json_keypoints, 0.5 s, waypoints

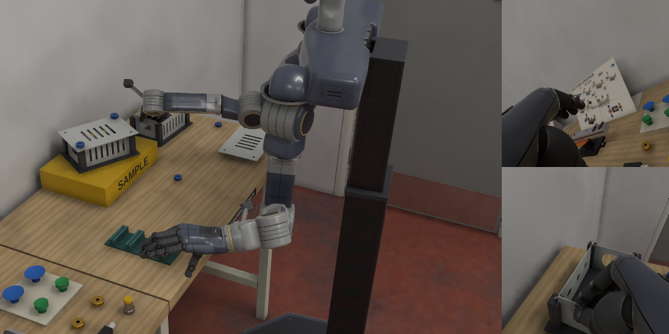R 657 -283 945, 53 -19 -82, -17 -98 12, 0, tips 15 39 124, 21 52 126, 4 51 125, -12 48 122, -28 49 109. L 262 519 1077, 61 21 -77, -72 -26 -64, 96, tips 15 12 123, 21 -106 124, 4 -106 125, -13 -107 122, -28 -104 102. Base. Camera -155 1536 2009, 20 -82 -54, -97 -25 4
{"right": {"points": [592.6, -260.1, 1043.3, 658.4, -273.3, 943.4, 655.1, -292.9, 945.8], "thumb": [14.9, 38.9, 124.5], "index": [20.9, 51.6, 126.0], "middle": [4.0, 51.3, 124.6], "ring": [-12.2, 48.2, 121.7], "little": [-27.9, 49.2, 108.9]}, "left": {"points": [189.0, 493.0, 1168.6, 219.8, 503.7, 1039.3, 303.5, 533.7, 1113.8], "thumb": [15.0, 12.0, 123.1], "index": [21.1, -105.6, 124.2], "middle": [4.0, -106.2, 125.3], "ring": [-12.6, -106.9, 121.5], "little": [-28.1, -104.4, 102.2]}, "base": [0.0, 0.0, 0.000]}

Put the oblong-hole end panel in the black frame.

{"right": {"points": [591.3, -260.2, 1030.5, 658.4, -273.3, 931.4, 655.1, -292.9, 933.7], "thumb": [14.8, 36.1, 124.7], "index": [21.2, 55.3, 126.9], "middle": [4.0, 53.6, 124.6], "ring": [-12.2, 51.1, 121.7], "little": [-27.9, 49.0, 108.9]}, "left": {"points": [189.0, 493.4, 1168.4, 220.0, 504.0, 1039.2, 303.6, 534.0, 1113.7]}, "base": [0.1, 0.0, 0.000]}
